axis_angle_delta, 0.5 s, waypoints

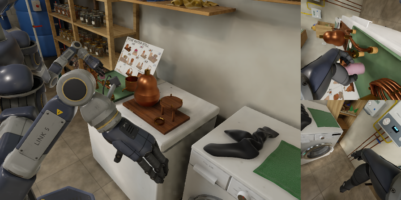R 312 -527 317, 5 0 -100, 71 -70 3, 96, tips 15 -12 123, 21 106 124, 4 106 125, -13 107 122, -28 104 102. L 491 507 97, 61 8 -79, -14 99 0, 34, tips 15 -21 124, 24 -70 125, 6 -70 125, -9 -41 58, -21 -40 52. Base. Camera 169 -837 712, 40 75 -53, 89 -46 2

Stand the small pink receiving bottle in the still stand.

right position: 0.0 0.0 0.0; rotation: 0.98 -0.22 -0.01 0.1
left position: -0.8 -9.5 7.4; rotation: -0.96 -0.28 -0.04 0.1; gripper: 2.0; thumb: 0.3 -3.1 -1.0; index: -0.2 1.8 -0.5; middle: -0.1 1.5 -0.6; ring: -0.1 -0.3 -0.2; little: 0.0 -0.2 -0.2
base: 0.0 0.0 0.0
